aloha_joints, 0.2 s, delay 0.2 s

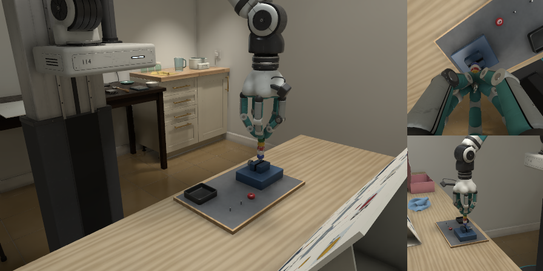R joints -10 47 89 0 44 -167, 646 109 137, 0 0 -100, -100 3 0, 8, tips 0 -12 147, 12 -4 146, 7 10 146, -7 10 146, -11 -3 146. Torso joints 791. Camera 977 -510 368, -60 73 -33, 77 64 -2
[-0.183, 0.812, 1.558, -0.003, 0.769, -2.923, 0.05, 0.000, -0.012, 0.147, 0.012, -0.004, 0.146, 0.007, 0.010, 0.146, -0.007, 0.010, 0.146, -0.011, -0.003, 0.146, 0.791]

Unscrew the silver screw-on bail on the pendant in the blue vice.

[-0.183, 0.811, 1.557, -0.004, 0.774, -2.781, 0.06, 0.000, -0.013, 0.147, 0.013, -0.004, 0.146, 0.007, 0.011, 0.146, -0.007, 0.011, 0.146, -0.012, -0.004, 0.146, 0.791]
